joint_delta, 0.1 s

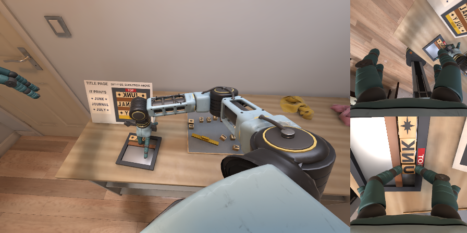R joints 62 37 -79 99 67 -86 106, 455 -127 37, 0 1 -100, 70 -72 0, 21, tips 19 -18 131, 19 19 132, -19 94 114, -19 -94 114. L joints 128 18 -122 56 -51 97 -60, 564 170 381, 0 0 -100, 0 -100 0, 112, tips 19 66 131, 19 -66 131, -19 -66 131, -19 66 131. Torso joints 706. Base. Head -36 50. Camera 117 -46 602, 52 -38 -77, -59 -81 0

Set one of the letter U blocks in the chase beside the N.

R499496499494498503498486t500505499i500490497m500500500r500500500 B500500500
